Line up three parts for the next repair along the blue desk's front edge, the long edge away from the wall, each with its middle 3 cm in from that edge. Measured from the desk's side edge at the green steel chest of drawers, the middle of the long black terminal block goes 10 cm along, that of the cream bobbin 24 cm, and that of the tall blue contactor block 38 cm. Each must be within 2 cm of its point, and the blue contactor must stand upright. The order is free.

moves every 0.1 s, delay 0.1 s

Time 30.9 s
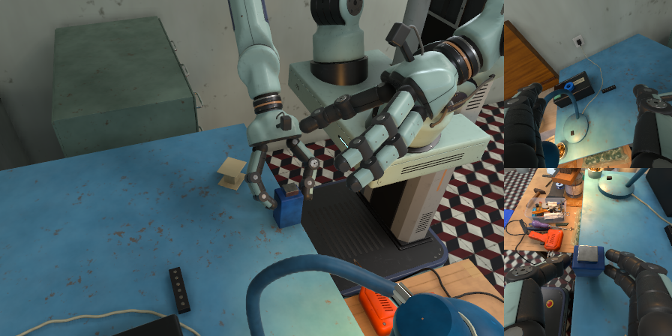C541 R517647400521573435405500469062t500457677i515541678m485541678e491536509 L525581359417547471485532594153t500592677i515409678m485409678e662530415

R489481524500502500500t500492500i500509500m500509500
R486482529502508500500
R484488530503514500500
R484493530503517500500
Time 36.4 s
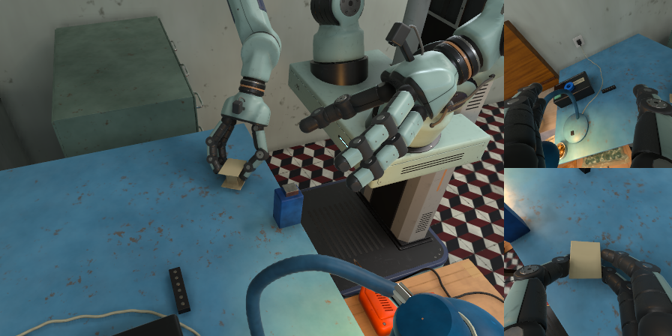C541 R487656431476581446409500541033t500469677i515531678m485517679e483538528 L525581359417547471485532594153t500592677i515409678m485409678e662530415

R500497500i500493499m500493498
R500491500i500494499
R501485500500503500500m500493498
R503482500500509500500
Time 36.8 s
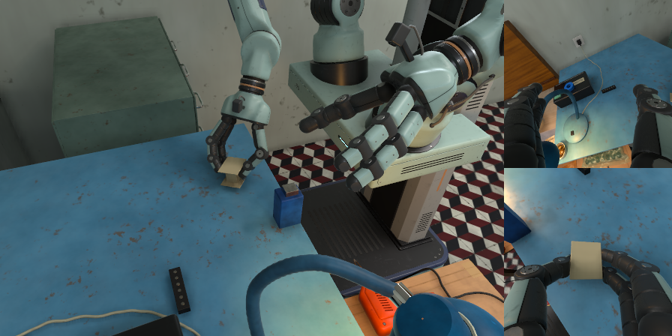C541 R487655431476581446409500541029t500471676i515529678m485517678e484537529 L525581359417547471485532594153t500592677i515409678m485409678e662530415

R506481500500514500500
R509483500500517500500
R513486500501518500500
R516489500501518500500e521489477
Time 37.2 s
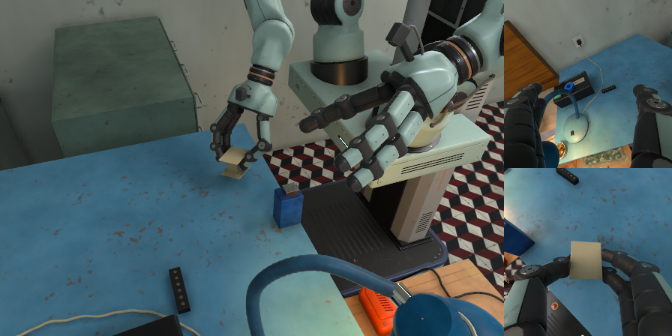C541 R489647431467581451417500556029t500471676i515529678m485517678e492529525 L525581359417547471485532594153t500592677i515409678m485409678e662530415

R518492500500519500500
R520496501500519500500
R521500501501519500500
R521503500501519501500
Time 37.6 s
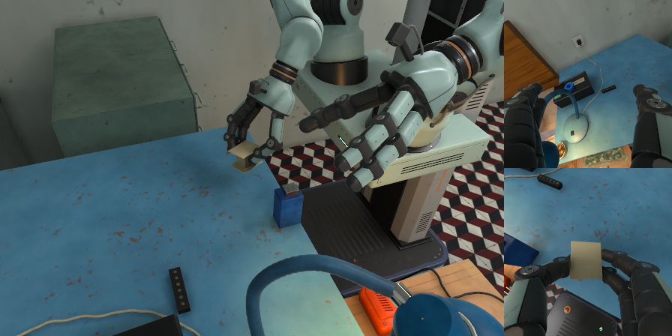C541 R496644431456581462435501576029t500471676i515529678m485517678e501525515 L525581359417547471485532594153t500592677i515409678m485409678e662530415

R519506500501519501500
R517509500501518500500
R514513500500518500500e518509467
R510516499500518500500
